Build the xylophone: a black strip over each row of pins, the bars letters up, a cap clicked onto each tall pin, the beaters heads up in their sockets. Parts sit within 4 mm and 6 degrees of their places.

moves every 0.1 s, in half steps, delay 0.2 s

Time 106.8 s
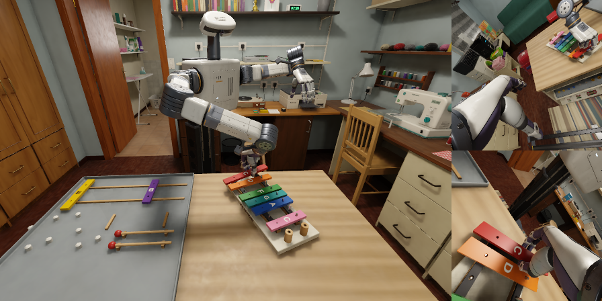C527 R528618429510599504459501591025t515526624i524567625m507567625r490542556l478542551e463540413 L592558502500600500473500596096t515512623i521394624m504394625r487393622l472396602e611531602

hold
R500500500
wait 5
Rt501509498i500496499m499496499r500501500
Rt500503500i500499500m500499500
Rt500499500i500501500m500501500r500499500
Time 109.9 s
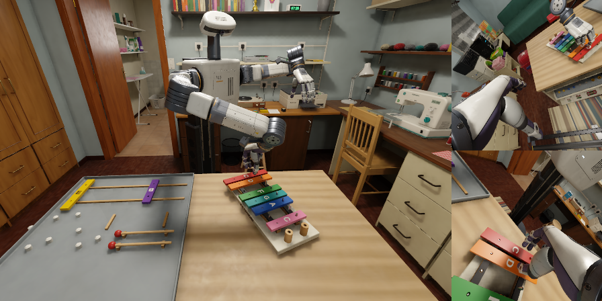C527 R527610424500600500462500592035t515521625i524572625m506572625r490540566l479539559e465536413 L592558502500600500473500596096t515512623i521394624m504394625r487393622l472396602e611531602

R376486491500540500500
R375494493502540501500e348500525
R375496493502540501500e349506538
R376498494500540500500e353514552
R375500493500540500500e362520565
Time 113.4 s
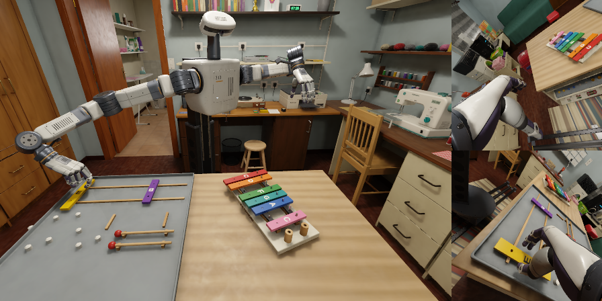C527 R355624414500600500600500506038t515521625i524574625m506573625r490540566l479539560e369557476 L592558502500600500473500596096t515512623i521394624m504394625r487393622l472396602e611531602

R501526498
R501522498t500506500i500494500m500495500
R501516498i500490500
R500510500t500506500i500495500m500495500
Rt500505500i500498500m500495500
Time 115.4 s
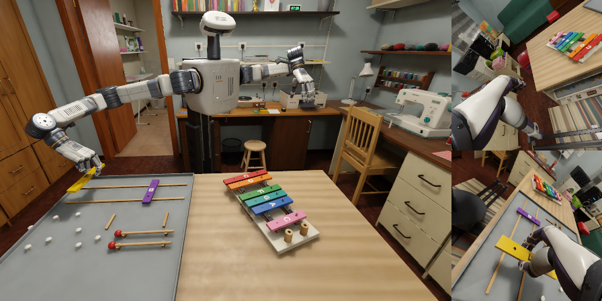C527 R373608414499600501600501493025t515526624i524566626m506567625r490541557l478541552e366553487 L592558502500600500473500596096t515512623i521394624m504394625r487393622l472396602e611531602

R621500498503524499500
R621500498502524496500m500495499r499501499l500500499
R623500499502524496500
R623500499501524498500
R621500498501522498500
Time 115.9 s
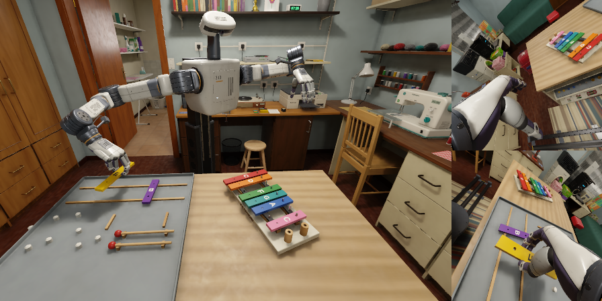C527 R406607413500600504596501472025t515526624i524566626m506567625r490542556l478542551e366553494 L592558502500600500473500596096t515512623i521394624m504394625r487393622l472396602e611531602

R621500498501524498500
R621500498504524497500e502490459
R621500498504524497500
R621500498501524498500
R621500498501524498500
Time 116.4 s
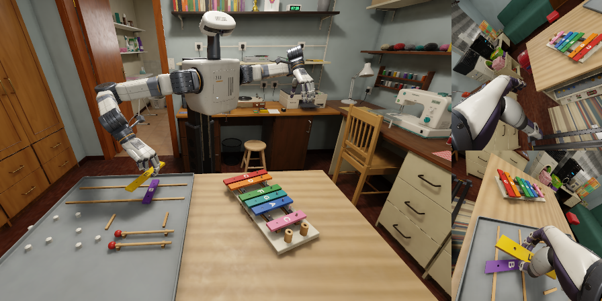C527 R432607413501600506589501455025t515526624i524566626m506567625r490542556l478542551e366550488 L592558502500600500473500596096t515512623i521394624m504394625r487393622l472396602e611531602

R620500500501524498500e519488414
R620500500504524497500e531500402
R621498498502524496500
R622498496502524496500
R619500497501524498500
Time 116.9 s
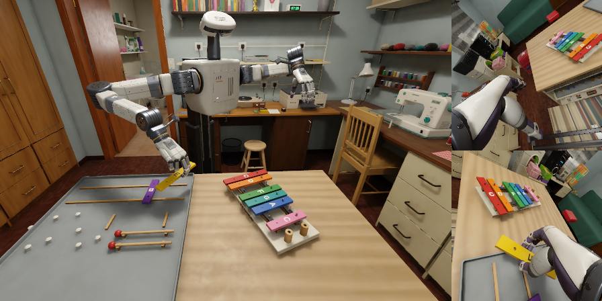C527 R462607412503600507579502439025t515526624i524566626m506567625r490542556l478542551e370546468 L592558502500600500473500596096t515512623i521394624m504394625r487393622l472396602e611532602

R621500498503526499500
R618498499501526498500
R619498497502526496500
R618500499502524496500
R621502498501524498500
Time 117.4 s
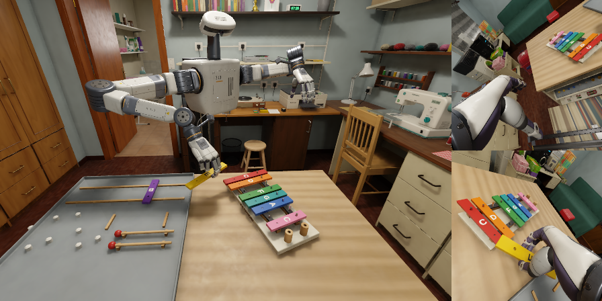C527 R491607412506600507565501424025t515526624i524566626m506567625r490542556l478542551e388541438 L592558502500600500473500596096t515512623i521394624m504394625r487393622l472396602e611531602

R620504500501524498500t502512497i498493498m500495498r500501500e646468421
R620506500501524498500
R614512499501522498500
R599520501501520498500
R580528500501516498500
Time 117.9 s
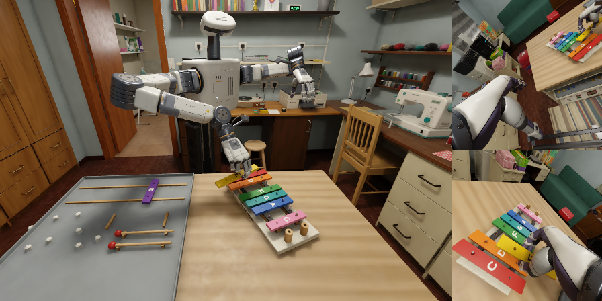C527 R523609411509599507547502412025t515526624i523566625m506567625r490543556l478542551e429533414 L592558502500600500473500596096t515512623i521394624m504394625r487393622l472396602e611531602

R555532500501512498500
R529532499e544514497
R510526498e521506499
hold
hold
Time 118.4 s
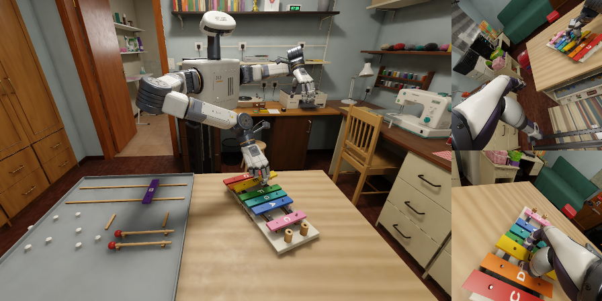C527 R536615411510599507540502408025t515526624i523566625m506567625r490543556l478542551e445536412 L592558502500600500473500596096t515512623i521394624m504394625r487393622l472396602e611531602

R499500502
hold
hold
hold
R499502502
R499506502502500501500
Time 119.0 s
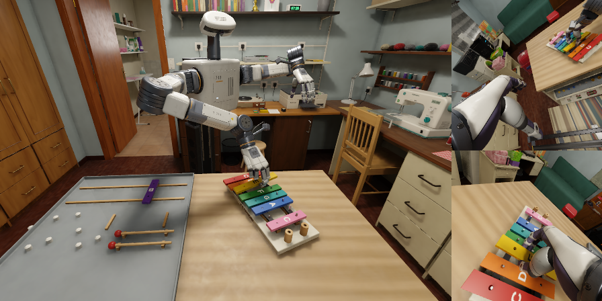C527 R536616411511599507540502408025t515526624i523566625m506567625r490543556l478542551e446536412 L592558502500600500473500596096t515512623i521394624m504394625r487393622l472396602e611531602

R500508500
R500508500
R500508500
R500510500
R500510500
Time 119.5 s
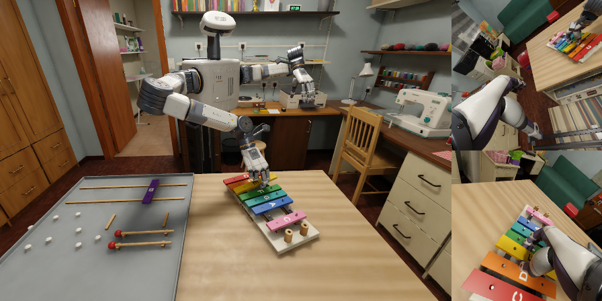C527 R536618411510599507540503408025t515526624i523566625m506567625r490543556l478542551e446536412 L592558502500600500473500596096t515512623i521394624m504394625r487393622l472396602e611531602

hold
hold
R500500500
hold
hold
Rt500511498
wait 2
Rt500509498i500494499m500497499
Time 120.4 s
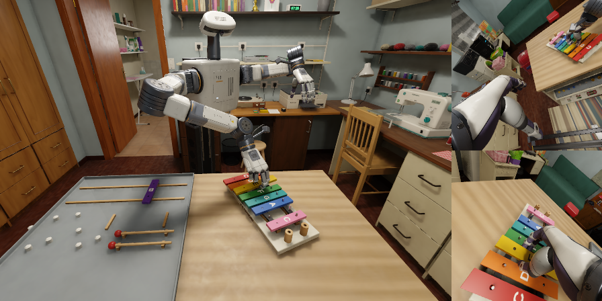C527 R536619411510599507540503408025t515526624i523566625m506567625r490543556l478542551e446537412 L592558502500600500473500596096t515512623i521394624m504394625r487393622l472396602e611531602

Rt500503500i500498500m500499500
Rt500499500i500501500m500501500
Rt500497500i499503500m500503500
Rt500496500i500504500m500504500
hold
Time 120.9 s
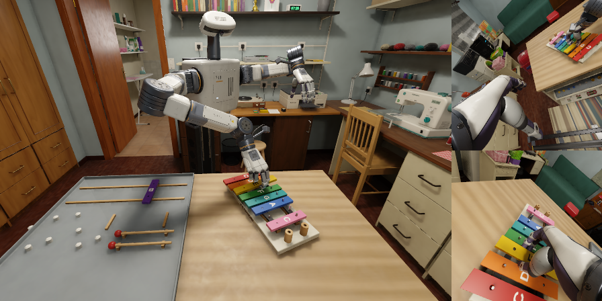C527 R536619411510599507540503408027t515525625i523567626m506568625r490543556l478542551e446537412 L592558502500600500473500596096t515512623i521394624m504394625r487393622l472396602e611531602

Rm500503500
Ri500502499m500503500
hold
Ri500503500m500503501
Ri500501501
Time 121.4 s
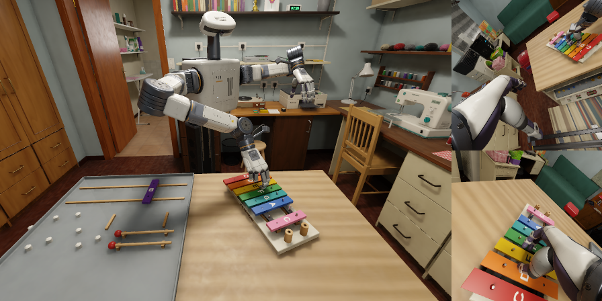C527 R536619412510599507540503408034t514521625i523570625m506571624r490543556l478542551e446537412 L592558502500600500473500596096t515512623i521394624m504394625r487393622l472396602e611531602

R500490500
R500480500i500499500m500503501
R497478507496500503500m500501500r500499501l500499501
R492484516495500506500m500499500r500500503
R492494525493498510500m500498500r500499504l501498505
R494506526492500512500r500497504l501499504
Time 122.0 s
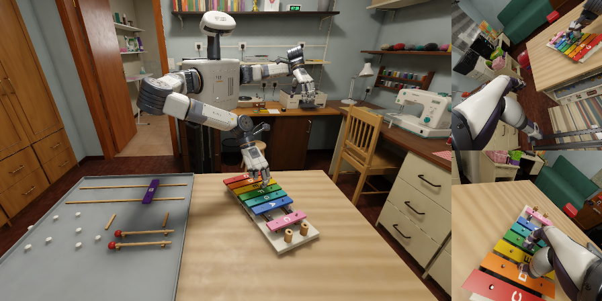C527 R535616412510599507540502408036t514521625i523572626m506574625r490543556l478541551e446536412 L592558502500600500473500596096t515512623i521394624m504394625r487393622l472396602e611531602

R498518519492500512500t501501500r500498506l501498504
R498522508494500508500r500500504l501499505
R499502502497500505500r500500504
R497474501l500500502
R489446499500506500500l500501501e484470501
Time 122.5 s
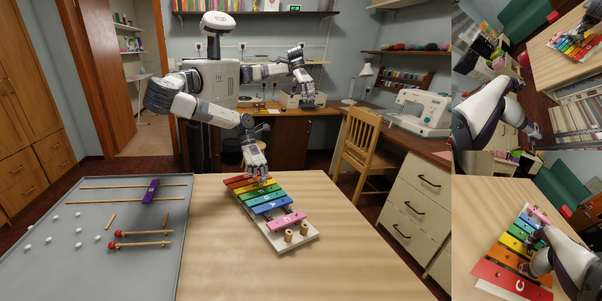C527 R534618416502600501540500408035t515522625i523571625m506572625r490540563l479539557e451536412 L592558502500600500473500596096t515512623i521394624m504394625r487393622l472396602e611531602

R472436498500514500500t500498500i500502500m500502500r500500501e472464502
R451444496500526500500e465468503
R432460494500534500500e452484504
R421478493500540500500e454496504
R419486492499542502500
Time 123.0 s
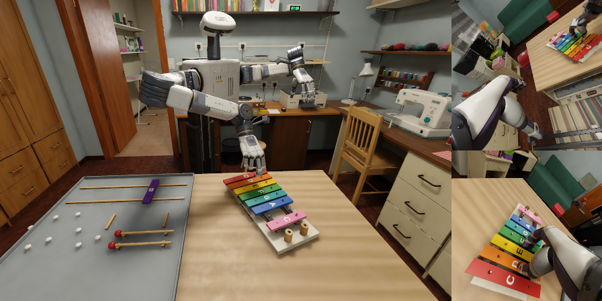C527 R527606416501600500529500404038t515520625i523573625m506573625r490540566l479539560e444530412 L592558502500600500473500596096t515512623i521394624m504394625r487393622l472396602e611532602

R419492492499542502500
R418498494501542503500
R418500494502542501500
R418502494500542500500
R419500492500542500500e452504512
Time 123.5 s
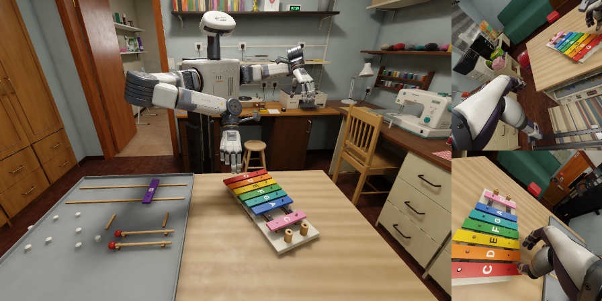C527 R509604414501600499497499400038t515520625i523573625m506574625r490540566l479539560e435531413 L592558502500600500473500596096t515512623i521394624m504394625r487393622l472396602e611531602

R419500492500542500500
R419500492500542500500
R418502494501542503500
R419500492501542503500
R419500492500542500500
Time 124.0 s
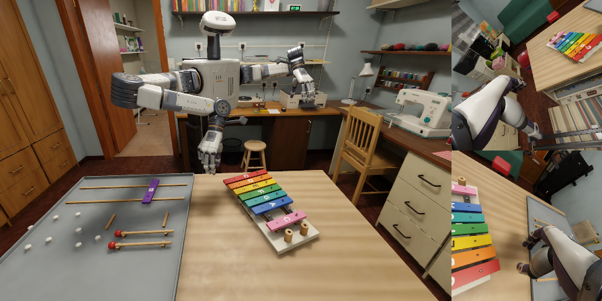C527 R487604413501600500459500409038t515520625i523573625m506574625r490540566l479539560e419533418 L592558502500600500473500596096t515512623i521394624m504394625r487393622l472396602e611531602

R419500492500542500500
R419500492500542500500
R419500492499542502500
R418500494499542502500
R419500492500540500500
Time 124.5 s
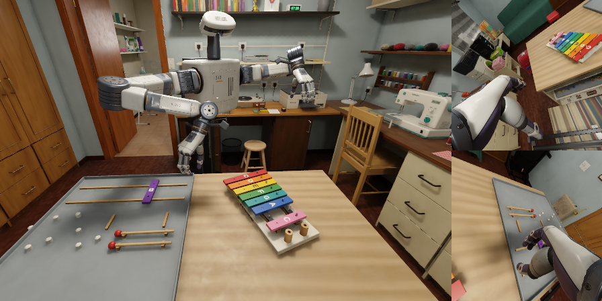C527 R467604411501600500430500429038t515520625i523573625m506574625r490540566l479539560e404537425 L592558502500600500473500596096t515512623i521394624m504394625r487393622l472396602e611531602

R419502492502540501500
R419502492502542501500
R421504493500542500500
R419512492500542500500
R419522492499542502500
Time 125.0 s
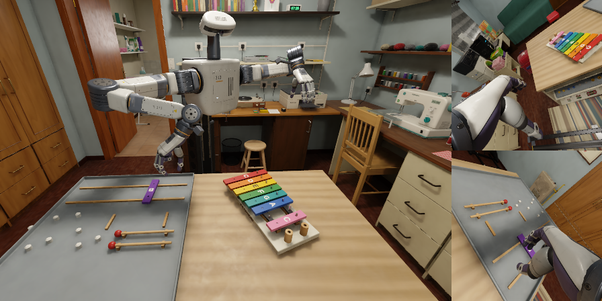C527 R448604409500600500410500457038t515520625i523573625m506574625r490540566l479539560e390539436 L592558502500600500473500596096t515512623i521394624m504394625r487393622l472396602e611531602

R423540494499540502500e468516540
R429558495499536502500e475512528
R449568496500526500500e490502511
R469570496500516500500
R487558498
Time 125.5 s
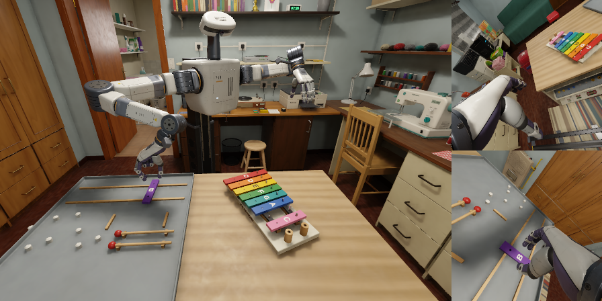C527 R429613408500600499401500489038t515520625i523573625m506574625r490540566l479539560e383542443 L592558502500600500473500596096t515512623i521394624m504394625r487393622l472396602e611531602

R497542501
R502522501500500500500
hold
hold
hold
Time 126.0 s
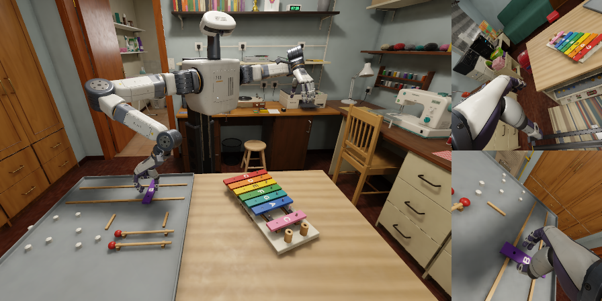C527 R427624408500600500400500494038t515520625i523573625m506574625r490540566l479539560e385541441 L592558502500600500473500596096t515512623i521394624m504394625r487393622l472396602e611531602

R500510500
R500520500
R500526500
R500522500t500507500i500495500m500494500
R500516500m500490500
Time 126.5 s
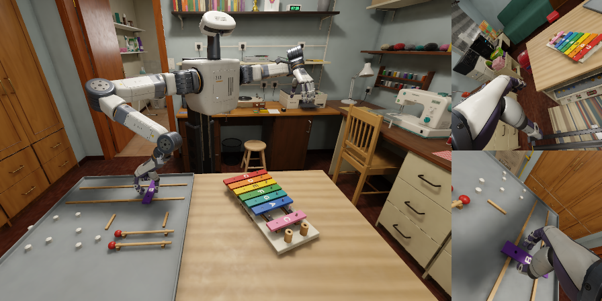C527 R426626408500600500400500494038t515520625i523573625m506574625r490540566l479539560e386541440 L592558502500600500473500596096t515512623i521394624m504394625r487393622l472396602e611531602

R500510500t500507500i500495500m500495500
Rt500503500i500495500m500498500
R500502500t500501499i500495500m500500499
Rt500506498i500498499m500496498r500500499
Rt501511497i500498499m500494498r500500497l500500498
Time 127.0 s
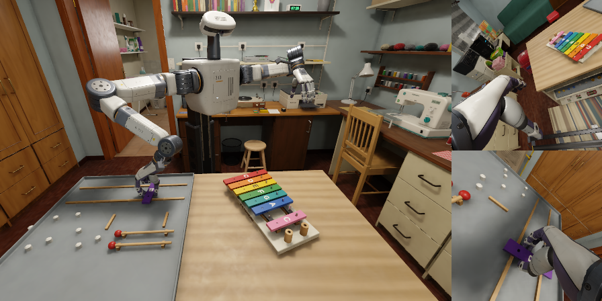C527 R426629408500600500400500494027t515525625i523568626m506568626r490540566l479539560e388541438 L592558502500600500473500596096t515512623i521394624m504394625r487393622l472396602e611531602

Rt501515496i500497498m500493498l501500497
R500490500t501513497i499495499r500500497
R500474500r500500497l501501497
R503452499r500500497
R508434497500496500500r500500497l500500498
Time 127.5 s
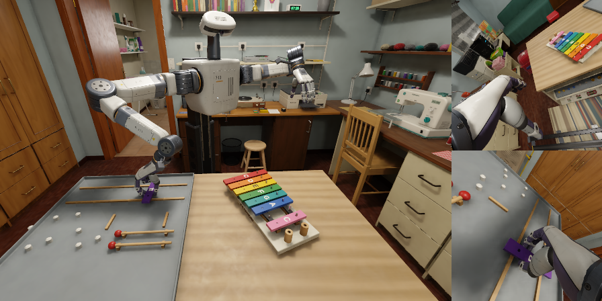C527 R427627408500600500400500494025t515527624i523567625m507567625r490540562l479540556e387541439 L592558502500600500473500596096t515512623i521394624m504394625r487393622l472396602e611531602

R528424493500488500500r500500497l500500498
R554424488500476500500
R578438482498466499500r500501497l500501498
R590456479498460499500
R594476476498458499500
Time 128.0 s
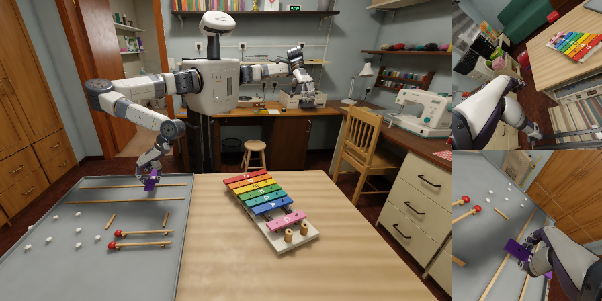C527 R436611405500600499402500480025t515527624i523567625m507567625r490540558l479540553e387540439 L592558502500600500473500596096t515512623i521394624m504394625r487393622l472396602e611531602

R595488477496458498500r500501499l500501498
R593496478496458498500
R593498478496458498500
R593500478498458499500r499502499
R593500478499458497500
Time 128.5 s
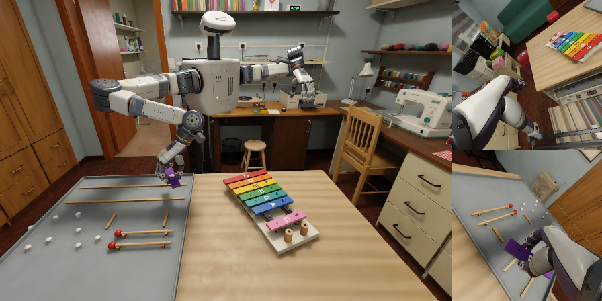C527 R456607400501600497413500450025t515527624i523567625m507567625r490542556l478542551e398539429 L592558502500600500473500596096t515512623i521394624m504394625r487393622l472396602e611531602

R593500478499458497500e558488466 Le500502500
R593498478497460496500
R594498476497460496500
R593500478497458496500
R594500476499458497500
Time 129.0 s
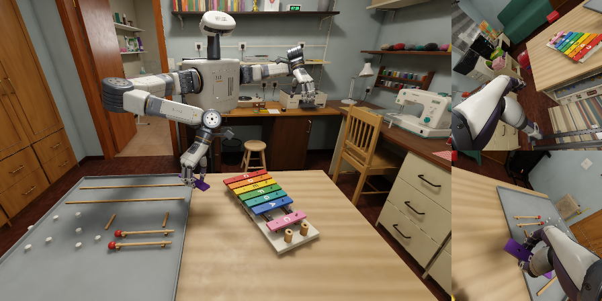C527 R481607394504600497438500421025t515527624i523567625m507567625r490543556l478542551e415536419 L592558502500600500473500596096t515512623i521394624m504394625r487393622l472396602e611532602

R591500477499458497500e551494482
R593500478500458496500e547490485
R593500478498458495500e551492487
R591498477498458495500
R591498477499458497500
